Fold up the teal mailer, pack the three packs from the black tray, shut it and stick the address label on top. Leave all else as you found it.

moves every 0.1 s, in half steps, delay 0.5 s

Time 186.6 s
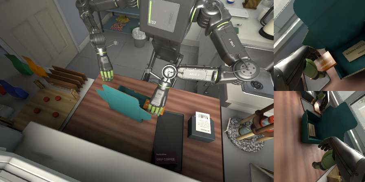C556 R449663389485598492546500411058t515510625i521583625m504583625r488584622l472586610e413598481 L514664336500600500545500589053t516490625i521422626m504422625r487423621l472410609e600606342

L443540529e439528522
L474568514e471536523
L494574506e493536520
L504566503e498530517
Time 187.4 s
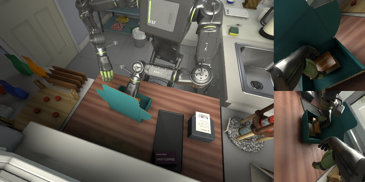C556 R449663389485598492546500411058t515510625i521583625m504583625r488584622l472586610e413598481 L484679350501600500546499589053t515490625i521422626m504422625r487423621l473410609e568617347

L503498501
hold
hold
hold
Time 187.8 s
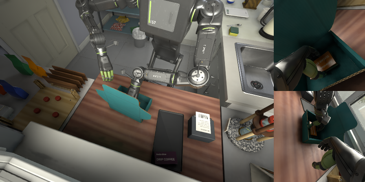C556 R449663389485598492546500411058t515510625i521583625m504583625r488584622l472586610e413598481 L484685350500600500546500589053t515490625i521422626m504422625r487423621l473410609e567621349

L504496500
L504496498
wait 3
L503498501t499493500i500504500m500502500r500501500
Lt501500500i500501500m500501500r500501500
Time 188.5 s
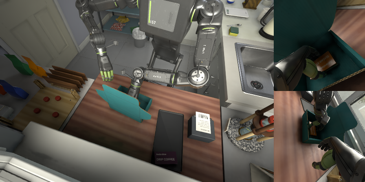C556 R449663389485598492546500411058t515510625i521583625m504583625r488584622l472586610e413598481 L484685350500600500546500589053t515490625i521422626m504422625r487423621l473410609e568621349

Lt500502500i500498500m500498500r500498500l500498499
Lt500503500i500495500m500495500r500495500l500496498
Lt500507500i500488500m500488500r500490500l500493497
Li500491500m500491500r500490500l499494498
Lt500502500r500493500l499498499
Lt500498500l500502501
Ll500503501
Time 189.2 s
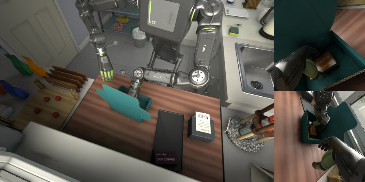C556 R449663389485598492546500411058t515510625i521583625m504583625r488584622l472586610e413598481 L484685350500600500546500589060t515493625i521418626m504418626r487419622l473410609e568621349

hold
hold
hold
hold
